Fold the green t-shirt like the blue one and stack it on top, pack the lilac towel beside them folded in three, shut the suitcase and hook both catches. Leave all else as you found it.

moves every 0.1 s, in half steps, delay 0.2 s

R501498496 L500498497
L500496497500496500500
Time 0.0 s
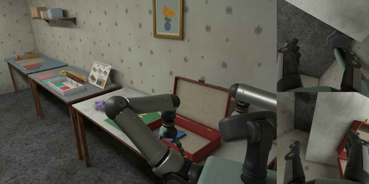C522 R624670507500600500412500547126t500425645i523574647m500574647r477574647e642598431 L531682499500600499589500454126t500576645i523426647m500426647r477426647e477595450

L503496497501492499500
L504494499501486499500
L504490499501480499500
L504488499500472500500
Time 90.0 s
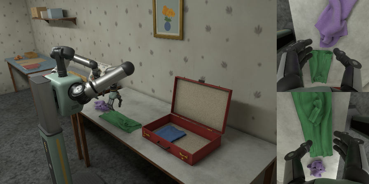C522 R440700680500600500425500434058t500461645i523538647m500537647r477537647e475602621 L395700745500600500575500566059t500539645i523463647m500463646r477463647e330603769

R510500521500484500500t500508500i500492500m500492500r500492500 L498500482500484500500t500492500i500508500m500508500r500508500
R515502528501478501500t500511500i500489500m500489500r500489500 L498502476499478499500t500489500i500511500m500511500r500511500
R516502535501472501500t500505500i500494500m500494500r500495500 L498502468499472499500t500497500i500501500m500501500r500501500
R518502542501468501500t500506500i500494500m500495500r500495500 L499502463500468497500t500494498i500503499m500503499r500503499
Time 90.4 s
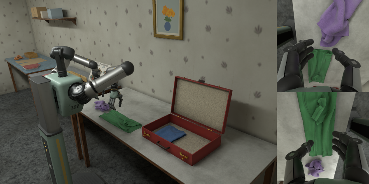C522 R442700685500600500433500426045t500467645i523531647m500530647r477531647e475602623 L394700741500600499567500574046t500533645i523470647m500469647r477470647e331604769

R516504544501466501500t500504499i500498499m500498499r500498499 L499504463500466497500t500498500i500502500m500502500r500502500
R514506541501466501500t500507498i500496499m500496499r500496499 L501506465499466499500t500499500i500501500m500501500r500501500
R509508539501466501500t500501500i500499500m500499500r500499500 L501508465499466499500t500496500i500502500m500502500r500502500
R506508539501466501500r500499500 L502508466499466499500t500499500m500501500e521500495
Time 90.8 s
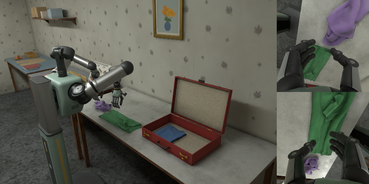C522 R446701694498600500454499411035t500473645i523526646m500525646r477526646e473603630 L395701734502600500546500589040t500529645i523472647m500472646r477472647e334605769

R502508538501464501500 L502508466499464499500i500501500m500501500r500501500
R498508534501466501500e484498534 L504508467499464499500t500496500i500503500m500503500r500503500
R491510530501466501500 L505510469499466499500t500499500i500501500m500501500r500501500
R485510527501466501500 L508510472499466499500t500499500
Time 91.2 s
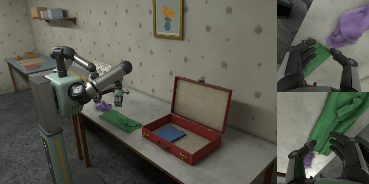C522 R447704703497600500479499402035t500473645i523525647m500525647r477525646e470603637 L396703727503600500521500598037t500527645i523474646m500473646r477474646e339605768

R481512526500466500500 L509512473499466499500m500501500
R479514524500466500500 L509514473499466499500
R476516525499466501500 L508516474499466499500
R475518526497466500500 L509518473497466497500
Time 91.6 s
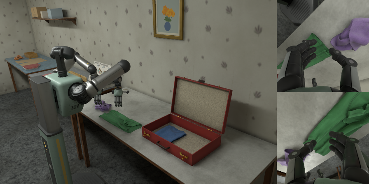C522 R443706709496600499504499400035t500473645i523525647m500525647r477525646e466604644 L398706722504600500496500600034t500526645i523474646m500474646r477474646e345607767

R472522526497466500500 L509522473497466497500e528514494
R471524527499466501500 L508524474497466497500
R472526529500466500500 L511526474499466499500
R472526529499466499500 L512528476499466499500
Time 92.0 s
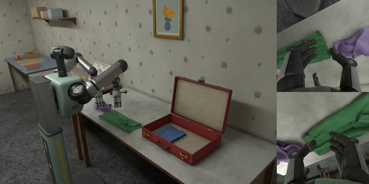C522 R437711715496600496530497405035t500473645i523525647m500525647r477525646e460606654 L400711716506600499470502595034t500526645i523474646m500475646r477474646e351610766

R471528530497466500500 L511530474497466497500
R470530532499468501500 L511530477497466497500
R471528527500470500500 L511526480499470499500
R475522520500476500500 L508522483499476499500
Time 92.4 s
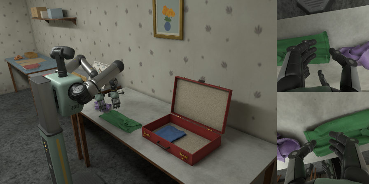C522 R431718722497600493553496415035t500473645i523525647m500525647r477525646e452609663 L403718712507600499447504584034t500526645i523474646m500475646r477474646e358616765

R480516515500482500500 L507518487500482497500
R487512510500488500500 L504512490501488499500
R493506504500494500500 L503504494500494500500
R497500500500498500500 L501500496
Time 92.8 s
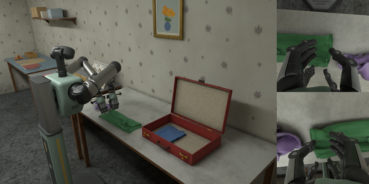C522 R427722726499600492565495424035t500473645i523525647m500525647r477525646e447612669 L404722709508600500435505576034t500526645i523474646m500475646r477474646e363619763

hold
hold
R500502497 L500504497e503496497
R500510497 L500510497e503502500
R500516497 L501516499
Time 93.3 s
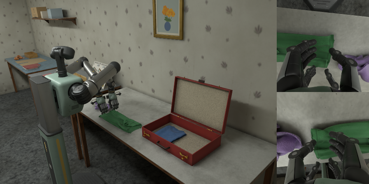C522 R427723727499600492566495425035t500473645i523525647m500525647r477525646e446612669 L405722709508600500434505575034t500526645i523474646m500475646r477474646e363619763

R500520497 L500522500
R499524499 L500524500
R499524499 L500524500
R500522497 L500524500
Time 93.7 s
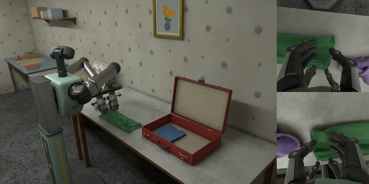C522 R427727727499600492566495425035t500473645i523525647m500525647r477525646e446615670 L405727709508600500434505575034t500526645i523474646m500475646r477474646e364622763

R500522497 L500522500
R500518497e503526506 L501518499
R500512497t500501500e506524503 L500512497
R500506497e504518501 L500506497
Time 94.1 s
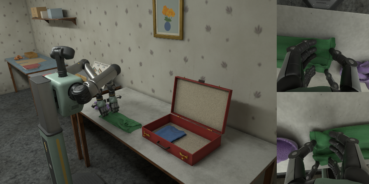C522 R427732727499600492566495425035t500473645i523525647m500525647r477525646e447620671 L405732710508600500434505575034t500526645i523474646m500475646r477474646e365626763

Re501512501 Lr500501500
Lt500501501
hold
Lm500499501
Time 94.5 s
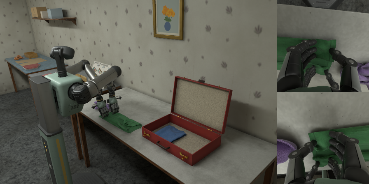C522 R426732727498600493566496425034t500474645i523525647m500525647r477525646e448621671 L405733710508600500434505575033t500526644i523474646m500475646r477475646e365626763

R501504496t500503501i500496500m500496500r500497501 Lt500498500i500503500m500503500r500503500
R503504494t500506501i500492500m500493500r500494501 L501504496t500495500i500507500m500506500r500506500
R504504493t500507500i500494500m500495500r500491500 L503504494t500491500i500510500m500509500r500509500
R505504491i500494500m500494500r500494500 L504502493t500491501i500505500m500505500r500505500
R505504491t500505500i500495500m500494500r500494500 L504502493t500497501i500505500m500505500r500505500
R505504491t500502499i500498499m500498499r500499499 L503504494t500497501i500503500m500504500r500504500
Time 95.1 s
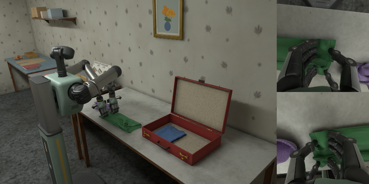C522 R427732727498600493566496425024t500479645i523520647m500520647r477519647e448621670 L405733710508600501434505575023t500521644i523481647m500481647r477481647e366626763

Rt500506498i500496499m500497499r500496499 L503504494t500498499m500502499r500502499
R504504493t500510497i500494498m500495498r500495498 L503504494t500493498i500504499m500504499r500504499
R504504490t500510497r500495498 L504504493t500490496i500506498m500506498r500505498
Rr500496499 L503502491
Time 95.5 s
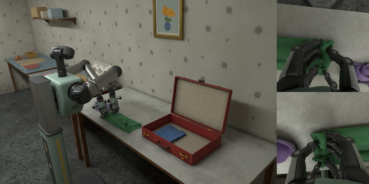C522 R427733726498600493566496425015t500483644i523516646m500516646r477515646e449621670 L406733709508600500434505575015t500517644i523485647m500484646r477485646e367627762

R503500494t500505498i500497499m500497499r500497499 Lt500494498r500504499
R501500496t500504499
Rm500497500r500498500
hold
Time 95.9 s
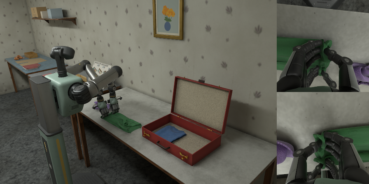C522 R428733725499600492566495425006t500490642i523510645m500513645r477511645e449621670 L407733708508600500434505575006t500511642i523489645m500487645r477489645e367627762

Rt500502500 L500502497t500498500i500501500m500503500r500501500
Rt500503499i500499500m500496499r500498500 Lt500497499
Rt500504499i500498500 Lt500496499i500502500m500504499r500502500
Rm500496499r500498500 Lt500495499m500504499
Rt500505499
Rm500495499r500498500 Lt500495498i500502499m500505499r500502499
Ri500498500r500497499 Lt500495498r500503499
Rt500505498 Li500502499
Rm500494498r500497499
Li500502500
R501498496t500506498 L500498497
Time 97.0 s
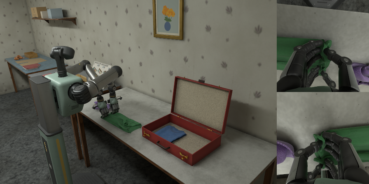C522 R428733725499600492566495425004t500491643i523507645m500513646r477508645e449621670 L407733708508600500434505575005t500510643i523491645m500488646r477491645e367627762

R501490496 L501490496501500501500
R503478497501500501500 L504478493503500503500t500494498
R504466496504500504500i500498499 L504468490503500503500m500506498
R507458493504500504500i500498500m500493498r500498500 L507458487506500503500
R507450490506500503500 L511450483506500506500i500502499r500502500e521458476
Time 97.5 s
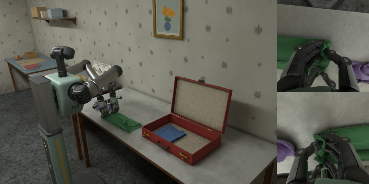C522 R429730725498600493566496425003t500492643i523507645m500513646r477507645e451618668 L407730707507600501434504575005t500509643i523492645m500487646r477492645e369624761

R510446487507500504500 L514444480506500506500e522454471
R514444483506500506500t500506498 L515444478504500504500e519452468
R518446478504500507500 L518446476504500504500i500502500m500507498e520438459
R519448474504500504500r500498499 L519448474506500506500t500494498e523440453
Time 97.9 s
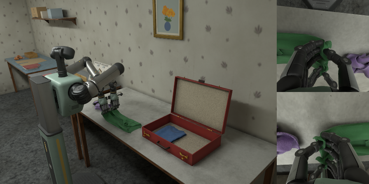C522 R431719723495600497566501425003t500492643i523505645m500513646r477506645e456611660 L410719704504600505434499575005t500509643i523492645m500487646r477493645e373614755

R522452471504500504500i500499500m500492498 L519450471506500506500e523456456
R523456470506500506500 L521456467504500504500e523464456
R525460468506500506500 L523460467504500504500r500502500e523454444
R528462465504500504500t500507497 L528462465506500506500i500502499e524456440
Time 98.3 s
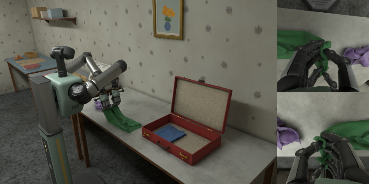C522 R435710718492600500566506425003t500492643i523505645m500513647r477505645e461606653 L413710700501600509434494575004t500509643i523493645m500487647r477493645e377605747

R526468464504500504500 L528468465506500506500t500494497m500508497e524472446
R523474467504500504500m500491497 L523474467e522488457
R519480474503500503500i500499500 L519480474503500503500t500493497r500501499
R514486483501500501500 L514486483
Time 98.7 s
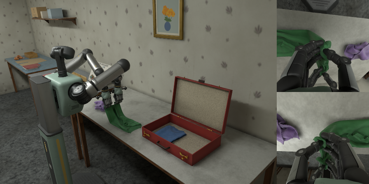C522 R441701711488599505565512425003t500493643i523504645m500513647r477505645e468601638 L420701692496599513435488575004t500509643i523493645m500487647r477494645e383596733

R508492489 L508492489
L501496496501500499500
Rr500498500
hold
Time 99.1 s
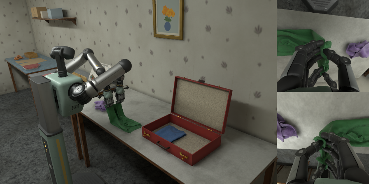C522 R445699707486599506565514425003t500493643i523504645m500513647r477505645e470600634 L423699689495599514435486574004t500509643i523493645m500487647r477494645e385595730

hold
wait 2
R496500501
L496500501
hold
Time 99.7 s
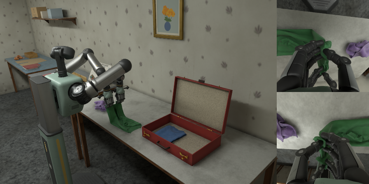C522 R445699707486599506565514425003t500493643i523504645m500513647r477504645e470600634 L423699689496599515435486574004t500509643i523493645m500487647r477494645e385595729

hold
hold
hold
B500497500
B500487500
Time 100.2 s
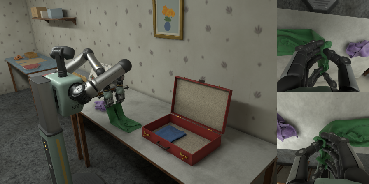C522 R444699708486599506565514425003t500493643i523504645m500513647r477504645e470600634 L423699689496599515435486574004t500509643i523493645m500487647r477494645e385595730

R499498499 B500471501
B500457501
B500448501
B500447501
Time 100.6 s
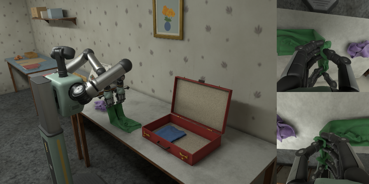C522 R448699703487599505566513426003t500493643i523504645m500513647r477504645e477600626 L427699685496599514434487574004t500509643i523493645m500487647r477494645e392595721

R499498499501500501500 B500452501
L493498504 B499462501
B499476500
hold
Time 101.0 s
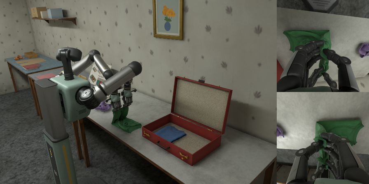C522 R465699684485599507565515426003t500493643i523504645m500513647r477504645e491600610 L444699666495599515434486574004t500509643i523493645m500487647r477494645e405595706

hold
hold
hold
hold
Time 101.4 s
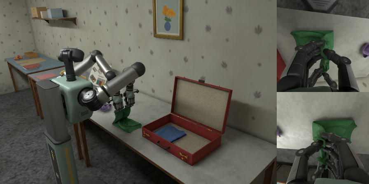C522 R466699683486599506565514426003t500493643i523504645m500513647r477504645e492600609 L445699664496599515434486574004t500509643i523493645m500487647r477494645e406595705

hold
hold
hold
hold
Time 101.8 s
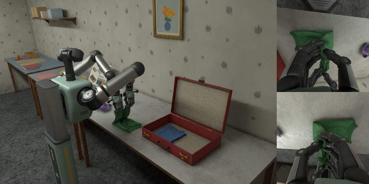C522 R467699682486599507565514426003t500493643i523504645m500513647r477504645e492600608 L446699663496599515434486574004t500509643i523493645m500487647r477494645e407595704

hold
hold
R503502494 L503502494
R508506489 L508506489
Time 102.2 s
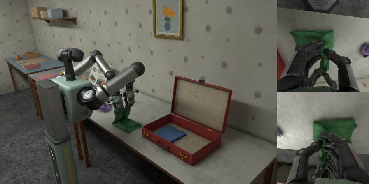C522 R466699682486599507565514426003t500493643i523504645m500513647r477504645e492600609 L445699664496599515434486574004t500509643i523493645m500487647r477494645e407595704

R517512483501500501500 L515512484501500501500
R521518478 L519518480
R523524473501502501500 L524524475503500503500
R525530471504502501500 L526530473503500503500
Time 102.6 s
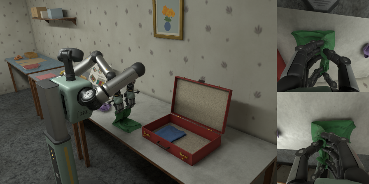C522 R469701680485599507565515426003t500493643i523504645m500513647r477504645e495602605 L448701661495599515434485574004t500509643i523493645m500487647r477494645e410597700

R525534471 L525534471503500503500
R522538471503500503500 L522536471
R519540474503500503500 L519540474503500500500
R517544477503500503500 L518542476504500501500
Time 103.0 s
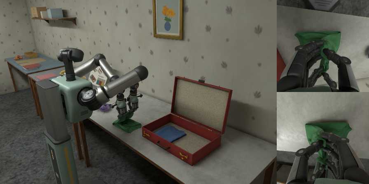C522 R475708674484598509565517426003t500493643i523504645m500513647r477504645e499607599 L454708656492598517435482574004t500509643i523493645m500487647r477494645e417603691

R515544478 L515544478
R514544480503500500500 L512544481501500501500
R510540487 L507542487e520552488
R505534491 L504534490e516554501
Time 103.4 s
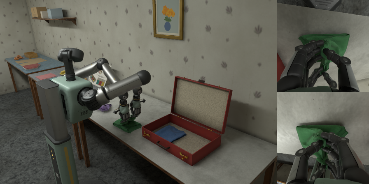C522 R479718669482598511564520426003t500493643i523504645m500513647r477504645e502613594 L458718651491598519435480573004t500509643i523493645m500487647r477494645e423611683

R501524496 L501524496e510542504
R500516497 L500516497e507532501
R500508497 L499508496e503518503
Le501506499
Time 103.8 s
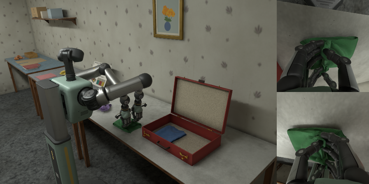C522 R481724667482598512564521426003t500493643i523504645m500513647r477504645e503616594 L460724649491598520435479573004t500509643i523493645m500487647r477494645e425618683

L497500500
hold
hold
hold
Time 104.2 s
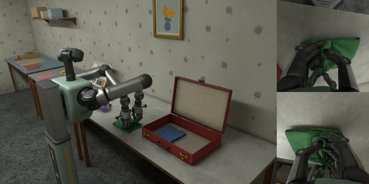C522 R481726667482598512564521426003t500493643i523504645m500513647r477504645e503617594 L460726648491598520435479573004t500509643i523493645m500487647r477494645e425621684

R500498497499500499500 L500498497497500497500
R503500494494500497500 L503498494496500496500
R504500493493500496500 L504500493496500496500
R504500493494500494500 L503500494496500496500
L501500496
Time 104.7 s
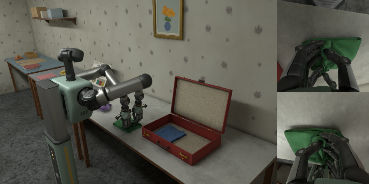C522 R482726666483598509564518426003t500493643i523504645m500513647r477504645e503616596 L461726648493598518435482574004t500509643i523493645m500487647r477494645e425621685

L499500499499500499500
hold
L497498500
hold
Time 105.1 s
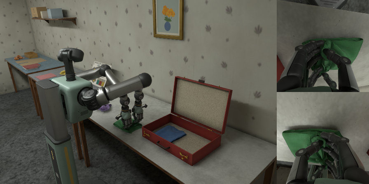C522 R483726666485599508565516425003t500493643i523504645m500513647r477504645e503616596 L462726647494599516434484574004t500509643i523493645m500487647r477494645e425621686

R499500499499500499500t500504498i500502500m500493497r500502500 L499498499499500499500t500496498i500499500m500506498r500499500
R500500497497500497500t500494500i500510501m500501498r500510501 L501500496497500497500t500505500i500492501m500498499r500491501
R501500493496500496500t500484502i500518502m500509500r500518502e500508506 L503500494496500496500t500515502i500485502m500491500r500484502
R504500490494500494500t500482502i500519502m500511500r500518502e500510508 L504500493493500493500t500517502i500484502m500489500r500484502
R507502490493500493500t500485502i500513501m500511501r500513501e499508513 L505500491491500492500t500514502i500489501m500490500
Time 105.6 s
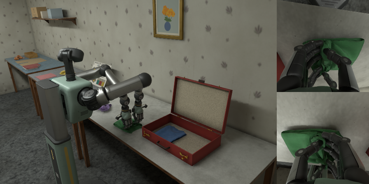C522 R483726665487599506565513425009t500488643i523512646m500515646r477512646e503616597 L462726646496599514434487574011t500513643i523487646m500485646r477487646e425621687

R507500493491500492500t500492501m500506500 L507500490491500492500t500508501m500495500r500494500
R504500490491500492500t500496500 L505502489493500493500
R505500489491500492500 L507502490493500493500t500501500
R505500489490498493500 L505500491491500495500
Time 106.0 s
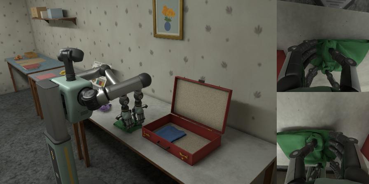C522 R485727663492600500565505425033t500474645i523524647m500525647r477524647e502616599 L464727644502600508434495575032t500526645i523476647m500476647r477476647e424622690

R505500491491498495500 L505500491491500492500
R507500490493500493500 L505500491491500492500
R507500490491500492500 L507500490491500492500
R505498491493500493500 L507500490493502493500
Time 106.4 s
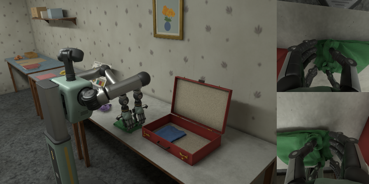C522 R487727660497600494566497425034t500474645i523525647m500525647r477525647e501615603 L466727642507600502434503575033t500526645i523476647m500476647r477475647e423624694

R503498494494500494500 L503500494494502494500
L501498496
R499498499 L499498499
hold
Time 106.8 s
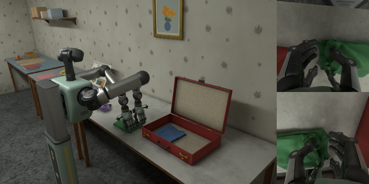C522 R489727659501599490566491425034t500474645i523525647m500525647r477525647e499615605 L468727640511599498435509575033t500526645i523476647m500476647r477475647e422625696

hold
hold
hold
R500490494t500497500i500503500m500503500r500503500 L501490496t500503500i500497500m500497500r500498500
R504480490 L505478491t500505499i500496500m500496500r500497500
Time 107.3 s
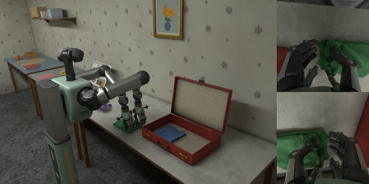C522 R489727659501599490566491425034t500474645i523525647m500525647r477525647e500615605 L468727640510599498435509575033t500526645i523476647m500476647r477475647e422625696

R504468490 L507468493t500504500
R501458496 L503460497t500502500e497474494
R490446510 L492446509e487462510
R478440523501500501500 L478438523501500501500
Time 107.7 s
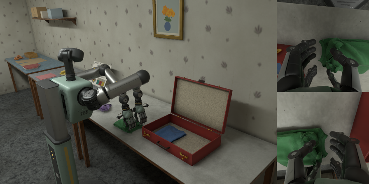C522 R490721657501599490566492425039t500471645i523527647m500528647r477527647e500611602 L469721639510599498435509575040t500530645i523472647m500472647r477473647e422621695

R467450535 L468450536
R464468540 L464470540501500501500
R461484543501500501500 L461484543
R461492543 L461492546
